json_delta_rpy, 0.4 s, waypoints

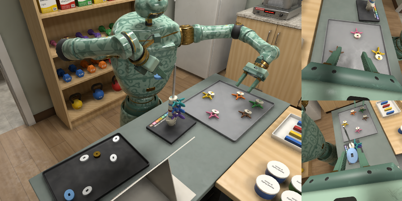R 541 -127 1086, -18 66 -73, 96 27 1, 33. L 529 359 889, 10 -69 -71, -99 -14 0, 61. Base. Camera 1227 -463 1503, -75 32 -58, 40 91 -1

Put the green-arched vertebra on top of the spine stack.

{"right": {"position": {"x": -14.6, "y": 36.8, "z": 36.3}, "rotation": {"roll": 0.5, "pitch": 0.1, "yaw": 5.9}, "grip": 0.21}, "left": {"position": {"x": 9.6, "y": 103.1, "z": -35.7}, "rotation": {"roll": 1.8, "pitch": 0.2, "yaw": 2.2}}, "base": {"forward": 0.1, "left": 0.1, "turn_left": 0.0}}
